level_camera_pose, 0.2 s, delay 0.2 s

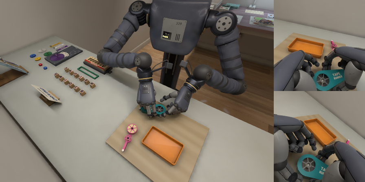R 64 503 345, 24 97 -6, -14 -3 -99, 47, tips 15 13 124, 24 77 126, 6 74 125, -10 43 56, -22 42 51. L 101 486 341, -70 71 10, 15 1 99, 47, tips 15 -4 124, 15 -89 126, 6 -44 74, -10 -40 66, -22 -39 59. Base. Camera 535, -2 74 67, 100 3 0
R516626336524597494486497401047t500500500i500500500m500500500r500500500l500500500 L525622335430571510515501599047t500500500i500500500m500500500r500500500l500500500 B500500500

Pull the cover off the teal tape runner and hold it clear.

R516626336524597494486497401067t500491500i500511500m500513500r500499505l500498504 L524626336430571510515501599047
